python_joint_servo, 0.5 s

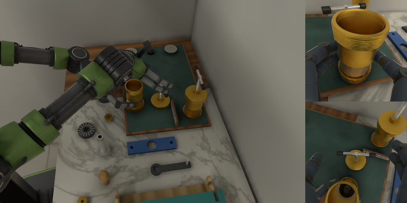R joints -30 -2 100 29 -52 82, 549 48 158, 71 7 -70, 18 -98 8, 116, tips 0 -67 145, 12 66 147, -12 65 147. L joints 0 -16 83 82 -65 -5, 471 67 65, 84 -42 -36, -45 -89 -1, 51, tips 0 35 145, 12 -33 146, -12 -34 146. Torso joints 763. Base. Camera 344 -478 720, 22 59 -78, 94 -33 1
right.servo_j([-0.519, -0.032, 1.745, 0.507, -0.901, 1.431])
right.gripper.move(0.116)
right.move_thumb(0.000, -0.067, 0.145)
right.move_index(0.012, 0.066, 0.147)
right.move_middle(-0.012, 0.065, 0.147)
left.servo_j([0.007, -0.274, 1.445, 1.436, -1.128, -0.079])
left.gripper.move(0.051)
left.move_thumb(0.000, 0.035, 0.145)
left.move_index(0.012, -0.033, 0.146)
left.move_middle(-0.012, -0.034, 0.146)
torso.move(0.763)
base.move(0.000, 0.000, 0.000)

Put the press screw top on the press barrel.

right.servo_j([-0.529, 0.020, 1.568, 0.498, -0.763, 1.443])
right.gripper.move(0.115)
right.move_thumb(0.000, -0.067, 0.146)
right.move_middle(-0.012, 0.066, 0.147)
left.servo_j([0.005, -0.275, 1.447, 1.435, -1.127, -0.078])
left.gripper.move(0.037)
left.move_thumb(0.000, 0.022, 0.142)
left.move_index(0.012, -0.022, 0.144)
left.move_middle(-0.012, -0.022, 0.144)
